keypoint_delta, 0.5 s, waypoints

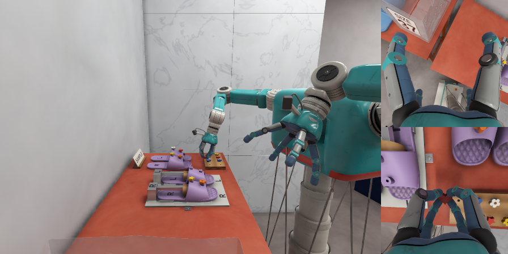R 74 380 1010, -28 96 -6, 66 24 71, 18, tips 0 -14 122, 15 0 122, 0 17 123, -15 0 123. L 200 176 433, -55 82 -16, -81 -48 33, 126, tips 0 83 117, 83 0 117, 0 -83 117, -83 0 117. Base. Camera 468, 0 22 98, 100 0 0

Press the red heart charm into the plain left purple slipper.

R455475387567519518549503497t500514492i480502488m499476486r522502486 L500501500500499500500499500t500500500i499500500m500500500r500500500 B500500500
